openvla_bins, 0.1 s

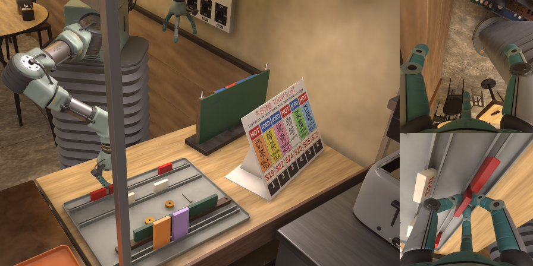R -285 174 1434, -5 84 54, -59 -46 66, 13, tips 0 -17 146, 10 7 145, -11 7 145. L -98 -455 1966, -5 84 54, -9 54 -84, 142, tips 0 82 147, 71 -41 147, -71 -41 147. Base. Camera 974, 5 -84 -54

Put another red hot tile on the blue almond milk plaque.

128 128 128 128 128 128 0 128 128 128 128 128 128 128 128 128 128 128 128 128 128 128 255 128 128 128 128 128 128 128 128 128 128 128 128
